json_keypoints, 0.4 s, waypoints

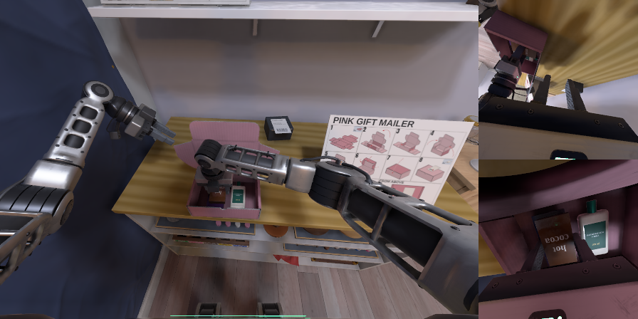R 422 76 842, 9 0 -100, -4 -100 0, 55. L 541 235 989, 8 -66 -75, 99 16 -4, 30. Base. Head 0 48. Camera 119 0 1346, 67 0 -74, 0 -100 0
{"right": {"points": [411.8, 76.0, 961.5, 424.1, 113.1, 842.0, 420.7, 38.0, 842.0]}, "left": {"points": [531.5, 314.7, 1078.2, 565.7, 239.3, 987.8, 516.3, 231.4, 989.6]}, "base": [0.0, 0.0, 0.000], "head": [0.000, 0.837]}

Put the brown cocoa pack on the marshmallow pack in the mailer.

{"right": {"points": [411.7, 76.2, 964.5, 424.2, 118.7, 845.0, 420.4, 32.6, 845.0]}, "left": {"points": [531.5, 315.7, 1078.2, 565.7, 240.3, 987.8, 516.3, 232.3, 989.6]}, "base": [-0.1, 0.0, 0.000]}
